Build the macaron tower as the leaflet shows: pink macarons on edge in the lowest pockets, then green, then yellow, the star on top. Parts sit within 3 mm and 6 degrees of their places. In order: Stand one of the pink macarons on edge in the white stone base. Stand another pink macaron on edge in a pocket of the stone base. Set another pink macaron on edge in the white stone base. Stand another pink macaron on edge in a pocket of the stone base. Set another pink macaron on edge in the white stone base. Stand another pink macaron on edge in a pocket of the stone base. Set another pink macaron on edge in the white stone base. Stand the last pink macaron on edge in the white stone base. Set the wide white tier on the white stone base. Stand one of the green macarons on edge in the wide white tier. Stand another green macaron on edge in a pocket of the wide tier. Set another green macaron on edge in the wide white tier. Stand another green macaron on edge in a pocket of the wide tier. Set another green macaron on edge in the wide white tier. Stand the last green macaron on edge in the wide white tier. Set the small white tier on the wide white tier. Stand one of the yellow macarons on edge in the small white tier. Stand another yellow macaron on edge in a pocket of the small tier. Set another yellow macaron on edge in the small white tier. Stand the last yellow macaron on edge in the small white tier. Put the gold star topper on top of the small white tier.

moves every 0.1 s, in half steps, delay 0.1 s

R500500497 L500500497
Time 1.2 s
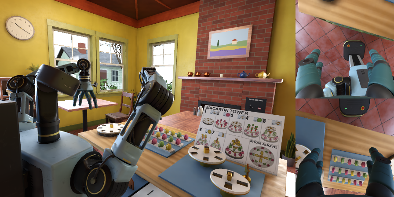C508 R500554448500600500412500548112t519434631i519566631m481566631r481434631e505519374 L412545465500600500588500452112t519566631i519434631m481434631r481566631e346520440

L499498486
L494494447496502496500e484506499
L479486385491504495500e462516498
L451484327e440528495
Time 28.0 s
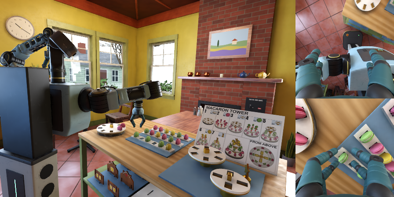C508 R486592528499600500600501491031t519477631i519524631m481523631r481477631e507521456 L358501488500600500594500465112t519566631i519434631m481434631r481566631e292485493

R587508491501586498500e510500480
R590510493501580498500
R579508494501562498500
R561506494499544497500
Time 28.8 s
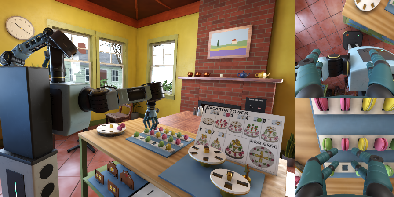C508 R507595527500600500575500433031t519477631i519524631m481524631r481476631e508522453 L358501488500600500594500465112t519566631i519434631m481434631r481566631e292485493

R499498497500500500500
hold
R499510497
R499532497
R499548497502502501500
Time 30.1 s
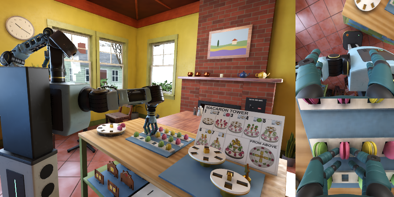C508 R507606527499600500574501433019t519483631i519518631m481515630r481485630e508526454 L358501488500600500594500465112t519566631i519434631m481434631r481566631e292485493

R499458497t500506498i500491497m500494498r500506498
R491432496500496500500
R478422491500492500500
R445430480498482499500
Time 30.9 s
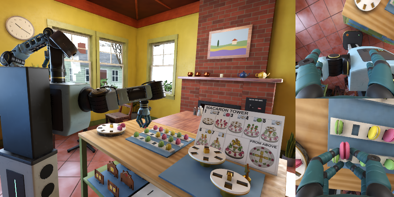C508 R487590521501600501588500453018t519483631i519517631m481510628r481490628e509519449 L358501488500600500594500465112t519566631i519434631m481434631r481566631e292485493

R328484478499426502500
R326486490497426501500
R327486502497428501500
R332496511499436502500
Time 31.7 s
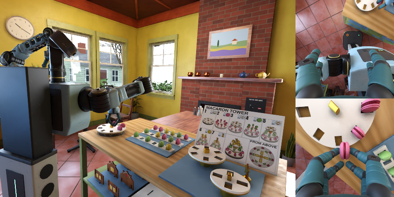C508 R437591523501600499598500519018t519483631i519517631m481510628r481490628e492516474 L357502488500600500594500465112t519566631i519434631m481434631r481566631e292485493

R485530499
hold
hold
hold
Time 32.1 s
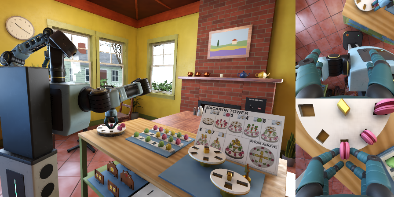C508 R435595523500600500598500520018t519483631i519517631m481510628r481490628e491518476 L357501488500600500594500465112t519566631i519434631m481434631r481566631e292485493

hold
R498512499
R498526499
R498530499
R499526497501500498500
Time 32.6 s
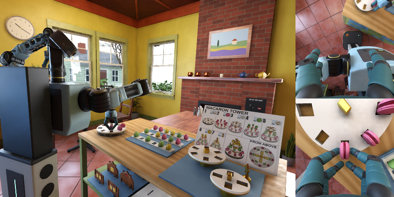C508 R435598523500600499598500520018t519483631i519517631m481510628r481490628e491519477 L357501488500600500594500465112t519566631i519434631m481434631r481566631e292485493

R499518497
R501510498t500504499i500493498
Rt500501500i500498499
R501500498t500499500i500501500m500501500r500499500
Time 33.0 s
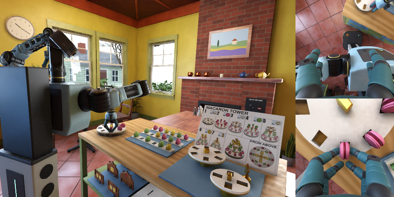C508 R435601523500600500598500520018t519483631i519518631m481510628r481490628e490520477 L357501488500600500594500465112t519566631i519434631m481434631r481566631e292485493

R501496498t500497500i500503500m500503500r500497500
R501490498t500495500i500505500m500506501r500494501
R499470497t500494500i500506500m500510502r500490502
R504450497t500496500i500503500m500510502r500490502
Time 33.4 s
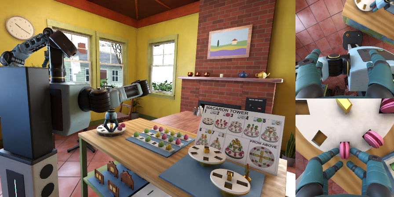C508 R435599523500600500598500520028t519478631i519522631m481514629r481486629e491520477 L357502488500600500594500465112t519566631i519434631m481434631r481566631e292485493

R529438492500504500500m500508502r500492502
R563442486500510500500m500505501r500495501
R605462481500520500500m500503501r500497501
R638486474500530500500e567498413
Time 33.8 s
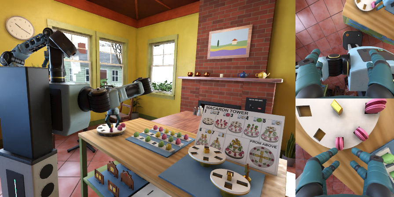C508 R444590522500600501599500515031t519476631i519523631m481522631r481478631e497516470 L357502488500600500594500465112t519566631i519434631m481434631r481566631e292485493

R657502470498542499500e568506402
R664508469498550499500m500501500r500499500e560512400
R663510471498556499500e552520403
R663512471498558499500e541518407
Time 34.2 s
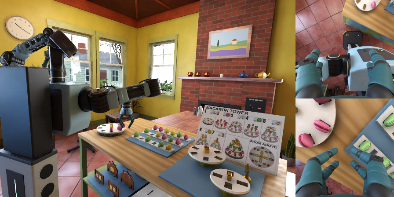C508 R470591517499600500599501489031t519476631i519523631m481523631r481477631e508518453 L358501488500600500594500465112t519566631i519434631m481434631r481566631e292485493

R663512471499560497500
R663512471501560498500
R665510472501558498500
R664510474499554497500
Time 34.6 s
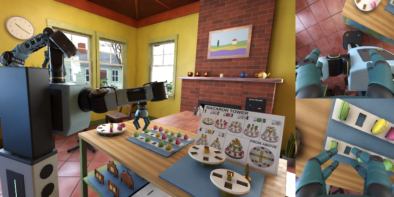C508 R498592513499600501590501456031t519476631i519523631m481523631r481477631e513522439 L358501488500600500594500465112t519566631i519434631m481434631r481566631e292485493

R657510475499546497500
R643510477499538497500
R614508480499528497500e502504492
R583506485499518497500
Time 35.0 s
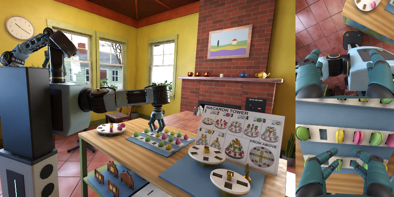C508 R522594509499600500577501436031t519476631i519523631m481523631r481477631e514524435 L358501488500600500594500465112t519566631i519434631m481434631r481566631e292485493

R547502490
hold
hold
hold
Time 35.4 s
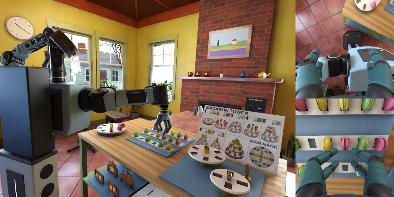C508 R528595508500600500574500433031t519476631i519523631m481523631r481477631e514524435 L358501488500600500594500465112t519566631i519434631m481434631r481566631e292485493

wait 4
R497498501
hold
hold
hold
R497520496
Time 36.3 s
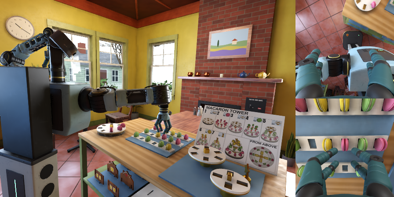C508 R528595508500600500574500433031t519476631i519523631m481523631r481477631e514524435 L358501488500600500594500465112t519566631i519434631m481434631r481566631e292484493

R497540496
R497552496
R498550499t500505500i500495500m500495500r500505500
R498538499
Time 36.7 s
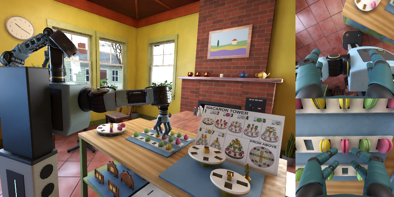C508 R528601508500600500574500433031t519476631i519523631m481523631r481477631e514526436 L358501488500600500594500465112t519566631i519434631m481434631r481566631e292484493

R498526499i500495500
R498514499t500504500i500495500m500495500r500505500
Rt500502499i500497499m500497499r500503499
Rt500505498i500492497m500492497r500508497
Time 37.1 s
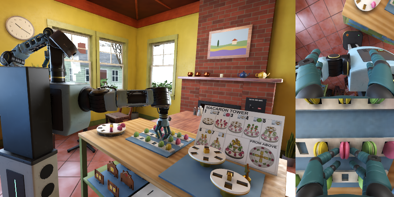C508 R528606508500600500574500433020t519482631i519518631m481518631r481482631e514527437 L358501488500600500594500465112t519566631i519434631m481434631r481566631e292484493

R499494497i500492497
R498472499t500505499m500494498r500506498
R496444498
R487426500
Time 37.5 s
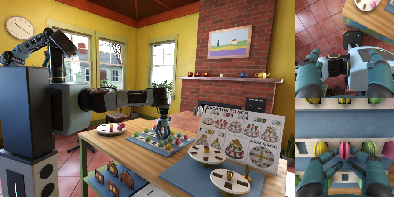C508 R528604508500600500574500433018t519483630i519517631m481511628r481489628e514526436 L358501488500600500594500465112t519566631i519434631m481434631r481566631e292484493

R470424501i500492498
R430440510500498500500e498480499
R391458518500496500500e496480507
R354474524500494500500e494480526
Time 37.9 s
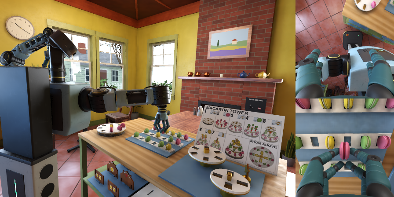C508 R521592509500600501575500434018t519483631i519517631m481510628r481490628e514523434 L358501488500600500594500465112t519566631i519434631m481434631r481566631e292485493

R334482525499494502500e490480542
R325488525499494502500e485476557
R322488526499492502500e479474570
R322488526499492502500e471472582
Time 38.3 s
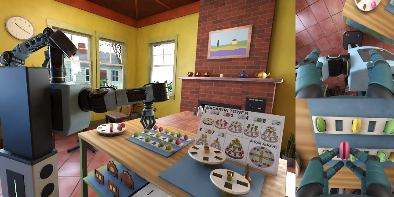C508 R494589514501600500577500436018t519483631i519517631m481510628r481490628e511519442 L358501488500600500594500465112t519566631i519434631m481434631r481566631e292485493

R320488525499492502500
R320490525501492503500
R320492525501492503500
R320492525501492503500e426480609
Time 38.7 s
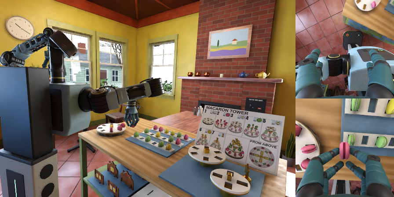C508 R465587519501600500580499440018t519483631i519517631m481510628r481490628e504515459 L358501488500600500594500465112t519566631i519434631m481434631r481566631e292485493

R320494525501492503500e412484611
R320498525501492503500e401490607
R328502524e391498600
R347514521501496503500e397506583
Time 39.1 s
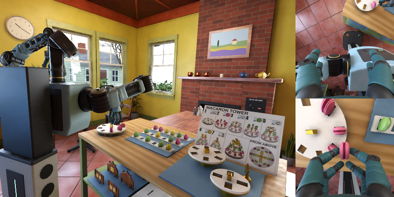C508 R436587524501600500583499444018t519483631i519517631m481510628r481490628e488513477 L357501488500600500594500465112t519566631i519434631m481434631r481566631e292485493

R376528517501496503500
R420540509
R455546505
R482536500
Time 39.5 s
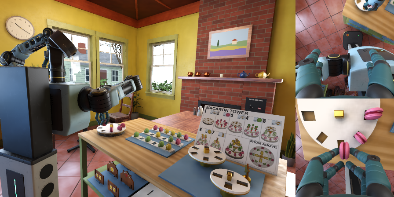C508 R416591527501600500584499445018t519483631i519517631m481510628r481490628e476515486 L357502488500600500594500465112t519566631i519434631m481434631r481566631e292485493

hold
hold
hold
R501500498
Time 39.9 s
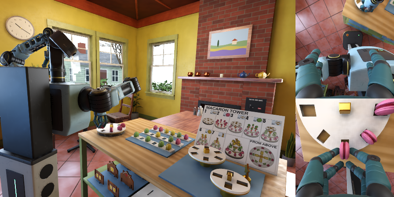C508 R415595527500600500584500445018t519483631i519517631m481510628r481490628e475517486 L357502488500600500594500465112t519566631i519434631m481434631r481566631e292485493

hold
hold
hold
R504500497
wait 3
